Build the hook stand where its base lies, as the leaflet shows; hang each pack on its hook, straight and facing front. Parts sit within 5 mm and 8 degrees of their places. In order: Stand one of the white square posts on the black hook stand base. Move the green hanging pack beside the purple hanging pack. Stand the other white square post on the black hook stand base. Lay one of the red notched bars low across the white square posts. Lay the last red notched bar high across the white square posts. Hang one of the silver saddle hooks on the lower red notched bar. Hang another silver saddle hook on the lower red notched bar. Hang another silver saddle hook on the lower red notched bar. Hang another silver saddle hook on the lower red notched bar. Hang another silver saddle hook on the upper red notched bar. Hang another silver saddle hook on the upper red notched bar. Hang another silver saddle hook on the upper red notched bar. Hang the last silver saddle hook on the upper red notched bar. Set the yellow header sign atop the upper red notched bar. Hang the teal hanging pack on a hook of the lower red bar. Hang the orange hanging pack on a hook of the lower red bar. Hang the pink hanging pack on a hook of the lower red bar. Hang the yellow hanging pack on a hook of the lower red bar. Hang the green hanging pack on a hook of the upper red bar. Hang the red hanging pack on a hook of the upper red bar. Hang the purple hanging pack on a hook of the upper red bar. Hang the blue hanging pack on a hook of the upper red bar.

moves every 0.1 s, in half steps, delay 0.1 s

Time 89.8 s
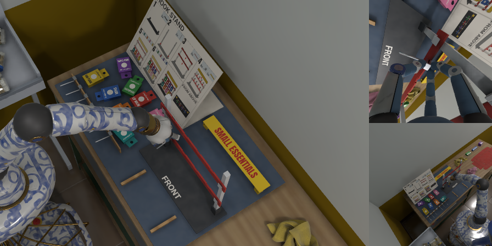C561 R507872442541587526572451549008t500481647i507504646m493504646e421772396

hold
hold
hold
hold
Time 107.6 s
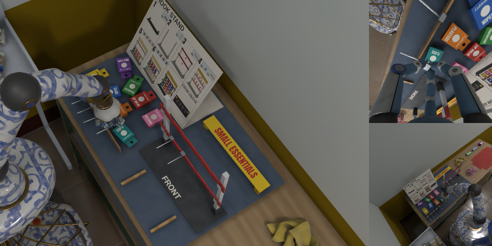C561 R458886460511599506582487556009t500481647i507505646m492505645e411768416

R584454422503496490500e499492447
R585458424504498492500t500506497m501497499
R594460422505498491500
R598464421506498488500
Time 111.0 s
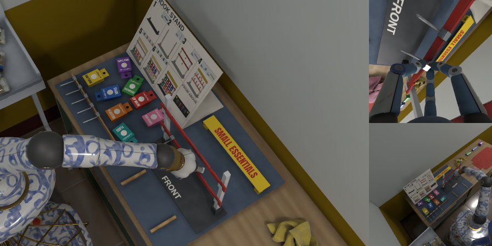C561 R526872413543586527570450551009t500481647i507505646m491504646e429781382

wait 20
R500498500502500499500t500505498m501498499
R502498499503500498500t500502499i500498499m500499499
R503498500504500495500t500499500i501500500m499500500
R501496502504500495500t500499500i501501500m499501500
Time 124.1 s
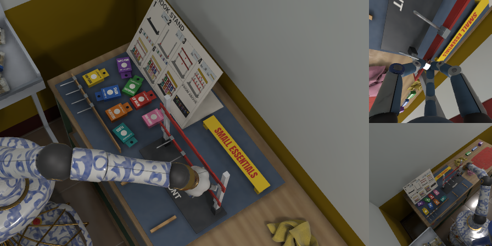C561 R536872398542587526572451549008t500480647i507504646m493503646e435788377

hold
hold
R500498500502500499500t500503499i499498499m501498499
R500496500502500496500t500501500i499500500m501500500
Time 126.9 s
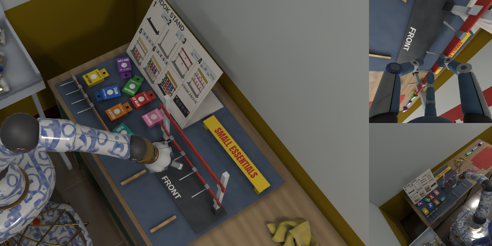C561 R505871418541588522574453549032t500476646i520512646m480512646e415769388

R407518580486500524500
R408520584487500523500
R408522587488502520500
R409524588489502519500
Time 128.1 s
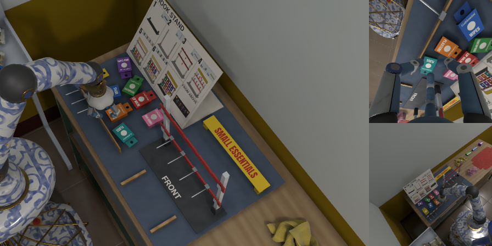C561 R448887473509600503584490553032t500476646i520512646m480512646e407768422

R441532571499498506500
R453532560
R463532549503498500500
R479520529
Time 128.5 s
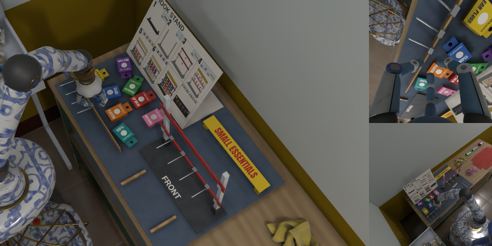C561 R437894488507600502584493554032t500476646i520512646m480512646e408774434

hold
hold
hold
hold
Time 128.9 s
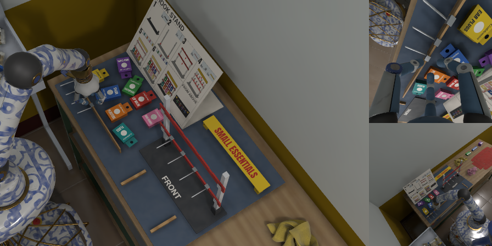C561 R435896490507600503583492555032t500476646i520512646m480512646e408775437

R500518500
R503536500503502500500
R503542500
R502534499
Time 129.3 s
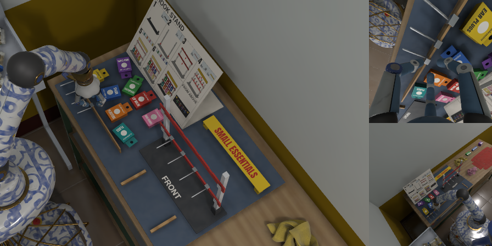C561 R435901491507600504584492554032t500476646i520512646m480512646e409777438

R500520500
hold
hold
Rt500502500i498499500m502499500
Rt500505500i496498500m504498500
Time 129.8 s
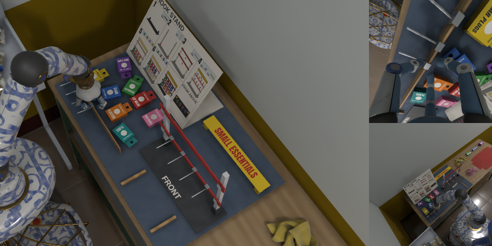C561 R436904491507600504584492554032t500476646i520512646m480512646e410779441

hold
Rt500505500i496498500m504498500
Rt500505500i496498500m504498500
Rt500499500i496498500m504498500
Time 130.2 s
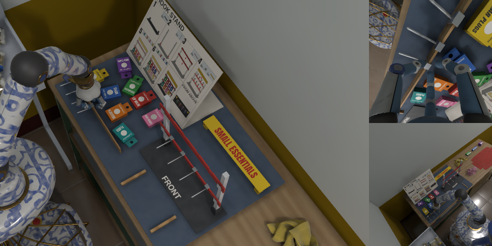C561 R435904491507600504584492554023t500480647i516510647m484510646e410779441

Rt500499500i496497500m504498500
Ri496497500m504497500
Ri496497500m504497500
Ri496498500m504497500
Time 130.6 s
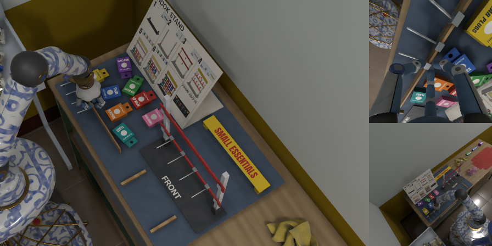C561 R436904491507600504584492554016t500479647i512507647m488507647e410779441

Ri495498500m504498500
Ri495497500m504498500
Ri495497500m503499500
Rt500502499i498499499m502499499
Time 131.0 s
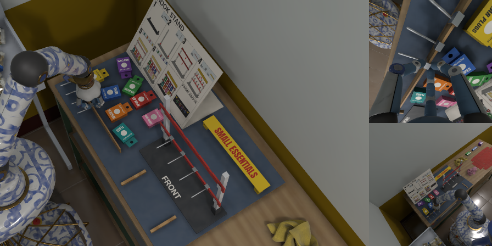C561 R436904491507600504584492554010t500479647i507505647m492505647e410779441

Rt500506497i495497496m505496496
hold
Rt500506498i495496497m506496497
Rm505497498
Ri496496498
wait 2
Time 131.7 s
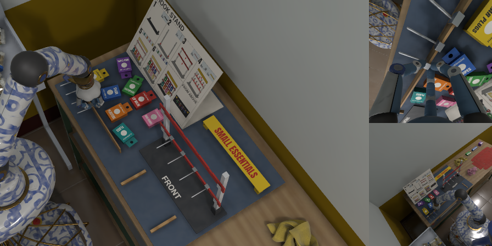C561 R436904491507600504584492554008t500480647i506504647m493505646e410779441

R500478500
R503456498
R507440489
R518434481502500496500
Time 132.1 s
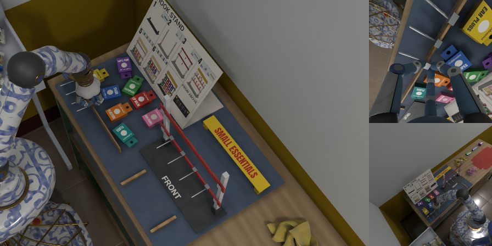C561 R436898490507600505584492554008t500480647i507504647m493505646e409777438

R533424464502500493500
R548418448504500492500
R562416434505498491500
R572422426506498488500
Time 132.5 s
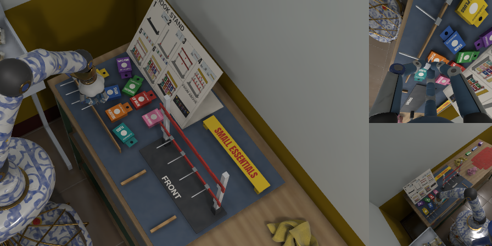C561 R444882482512599508583486554008t500480647i507504647m494505646e404769426

R579426426506498488500
R581432425506500488500
R582434426506500488500
R586434428506500488500
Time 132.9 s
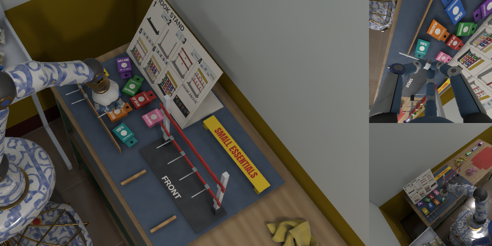C561 R461866465520597513581476554008t500480647i507504647m494505646e397762413

R588434431507500487500m504496497
R592434433509500485500
R593432437511500484500
R593434443511500484500
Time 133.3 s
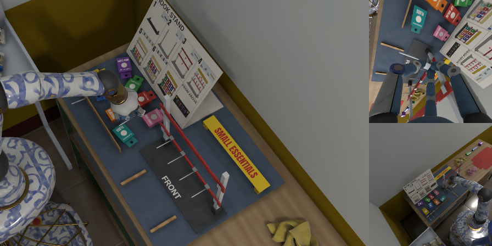C561 R480852451529594519578465552008t500480647i507504647m494504646e395761406

R590438453512500486500
R586444464510500487500
R573458476507500489500
R559472487505502494500
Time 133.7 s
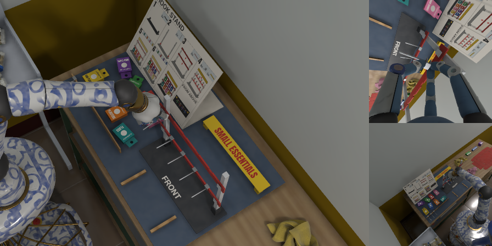C561 R499839441538589526574454549008t500480647i506504647m493504646e399762403

R535484496
R517492499502500496500
hold
R500500500
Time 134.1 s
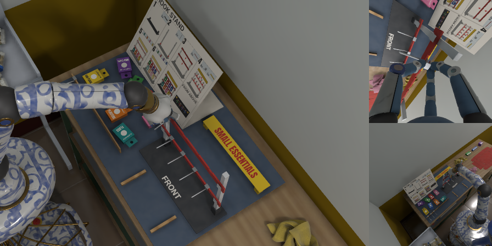C561 R505836441540587527573451548008t500480647i506504647m493504646e404763402

hold
hold
hold
R501510502
R502520503498502501500
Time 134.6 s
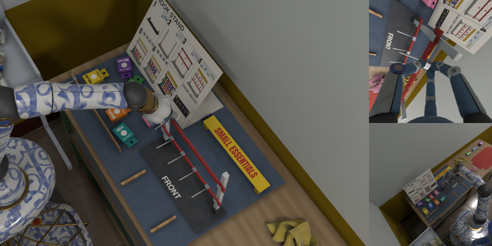C561 R505836440540587527573451548008t500480647i506504647m493504646e404763402

R502522503
R501518502
R503512500
R505506504
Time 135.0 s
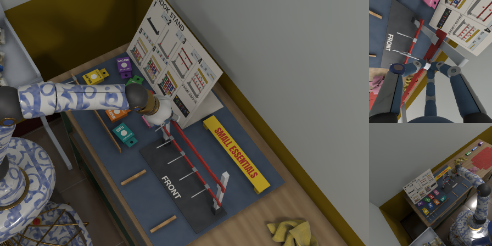C561 R506840441540588526573452548008t500480647i506504647m493504646e405764403

R506500505500500497500
R505500504502500496500i495497497m504495497
hold
hold
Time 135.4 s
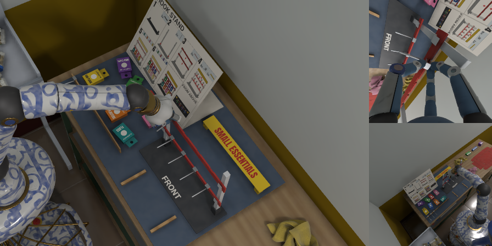C561 R507841442542587527573450548008t500480647i506504647m493504646e406764403

hold
hold
hold
R500498500502500499500t500503499i498498499m502498499
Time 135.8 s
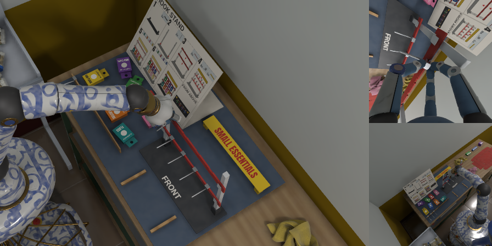C561 R507841442542587527573450547007t500480647i506504646m493504646e406764403

R500498500502500496500t500501500i499500500m501500500
R500496500504500495500t500499500i501501500m499500500
R501496502504500495500t500498500i502501500m498501500
R503496500504500495500t500498499
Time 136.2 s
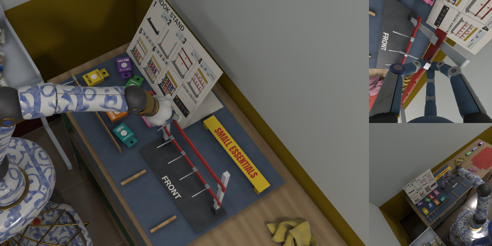C561 R507841442544585529571447546010t500479647i507505647m492505647e405764402

R503496500505500494500t500498500i503501500m497501500
R501498502505500491500t500498500
R501498502509500488500t500499500i502501500m498501500
R502498503510498487500
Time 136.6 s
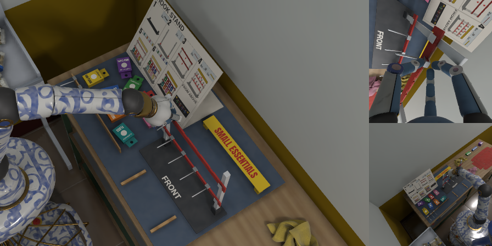C561 R508840442549581532568442545015t500476647i510506647m490506647e404763401

R503496500509500488500
R495488494505500491500i501501500m499501500
R487480490502500496500t500502500i505503500m496503500
R489484493t500503500
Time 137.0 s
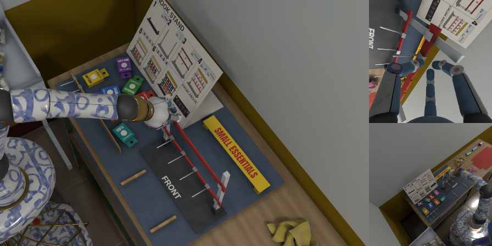C561 R508838442555575536563434542017t500476647i511506647m489506647e401762400

Rt500504500m496502500
Rt500504500
hold
hold
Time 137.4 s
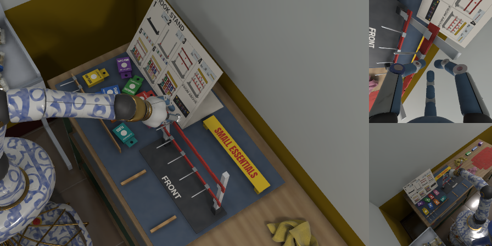C561 R507837442555576536563434542020t500481647i515509647m485509646e399762399

Rt500501500
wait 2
R476496496498498507500t500495500i505503500m495503500
R452496494495498514500t500494500i506503500
R432510504495496519500
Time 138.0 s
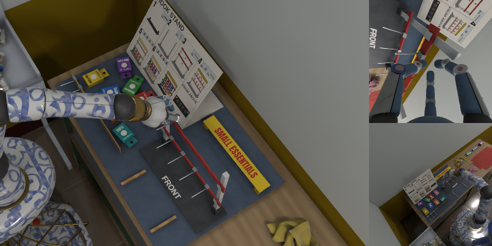C561 R505837441553577536564436542021t500481647i516509647m484509647e398761399

R426532519494492525500
R421556539494490528500
R418568551492490526500
R417572560491492525500
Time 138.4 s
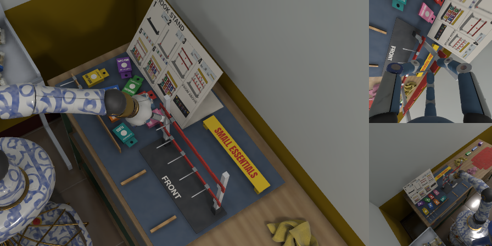C561 R489843445538586535571449548032t500476647i521512647m480512647e393760401

R418570564490494523500
R417568570490496520500
R417566575489498516500
R415564579488498514500
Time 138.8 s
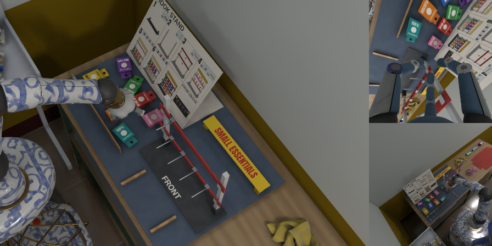C561 R471859458522593530576464554032t500476647i521512647m480512647e396761405

R415562579487500513500e528512539
R419558578487502510500
R421556577487504510500
R419558581486504508500
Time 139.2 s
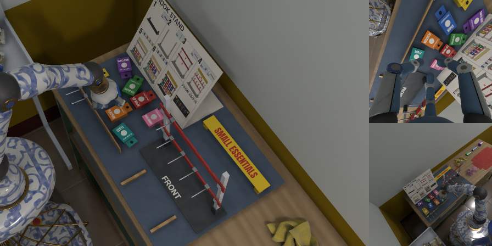C561 R454872475514597521579476556032t500476647i521512647m480512647e401763413

R419558581485504507500
R424560575485506507500
R435560566488506507500
R449560552491504507500
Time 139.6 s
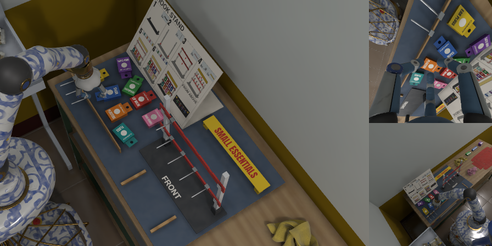C561 R437885492510599510582487556032t500476647i521512647m480512647e404770430

R464556538494502505500
R479536522497502502500
hold
hold
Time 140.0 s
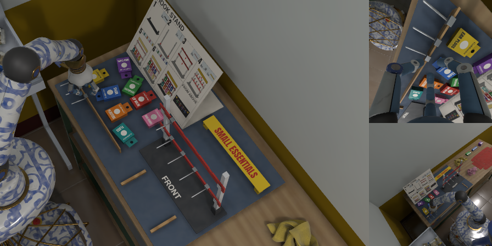C561 R428896500506600503584493554032t500476647i521512647m480512647e405777443

hold
hold
R503516500
R504534499
